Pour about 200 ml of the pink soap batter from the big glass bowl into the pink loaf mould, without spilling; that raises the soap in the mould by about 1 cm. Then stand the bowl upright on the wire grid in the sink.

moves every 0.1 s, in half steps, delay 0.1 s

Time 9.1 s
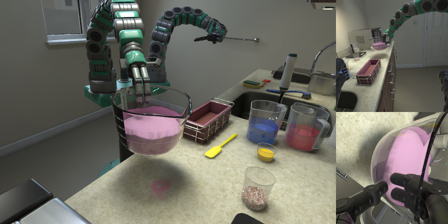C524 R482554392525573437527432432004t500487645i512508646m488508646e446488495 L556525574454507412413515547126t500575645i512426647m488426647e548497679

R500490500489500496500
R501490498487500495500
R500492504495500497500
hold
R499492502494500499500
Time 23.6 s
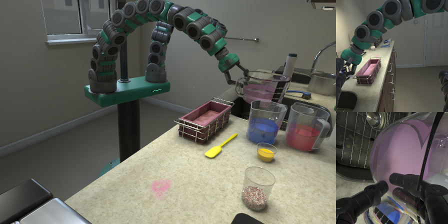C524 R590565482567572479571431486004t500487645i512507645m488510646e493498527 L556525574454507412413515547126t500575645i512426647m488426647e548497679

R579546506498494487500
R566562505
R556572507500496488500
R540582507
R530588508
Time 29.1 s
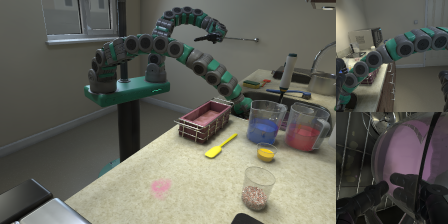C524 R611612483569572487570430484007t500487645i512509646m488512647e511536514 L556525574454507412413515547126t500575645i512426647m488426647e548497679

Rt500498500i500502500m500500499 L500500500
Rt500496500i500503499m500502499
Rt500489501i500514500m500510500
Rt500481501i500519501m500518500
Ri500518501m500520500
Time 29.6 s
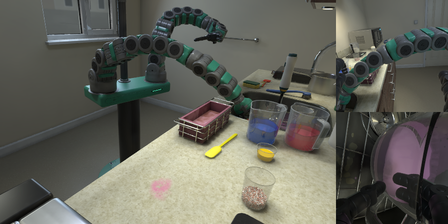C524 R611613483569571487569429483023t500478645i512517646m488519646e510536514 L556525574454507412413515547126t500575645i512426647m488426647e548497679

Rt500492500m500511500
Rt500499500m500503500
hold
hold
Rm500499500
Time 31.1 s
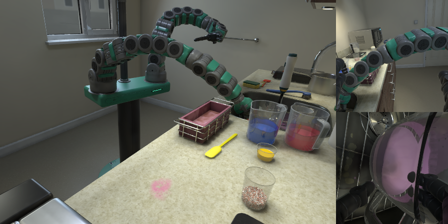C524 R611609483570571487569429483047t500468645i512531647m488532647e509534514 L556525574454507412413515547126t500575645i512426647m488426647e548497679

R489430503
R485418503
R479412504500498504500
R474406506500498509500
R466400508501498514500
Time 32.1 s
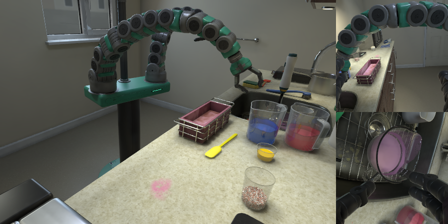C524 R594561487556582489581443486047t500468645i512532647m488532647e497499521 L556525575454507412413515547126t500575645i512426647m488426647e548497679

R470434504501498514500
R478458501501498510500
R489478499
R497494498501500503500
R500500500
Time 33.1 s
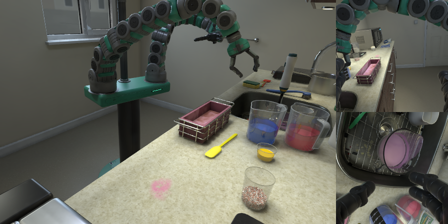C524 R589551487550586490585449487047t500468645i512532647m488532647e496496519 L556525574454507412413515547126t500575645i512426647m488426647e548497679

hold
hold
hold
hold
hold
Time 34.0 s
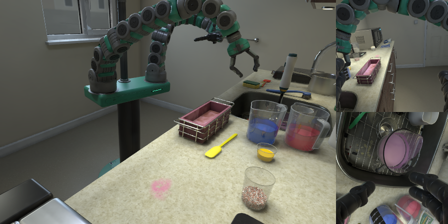C524 R589551487550586490585449487047t500468645i512532647m488532647e496495519 L556525574454507412413515547126t500575645i512426647m488426647e548497679

done
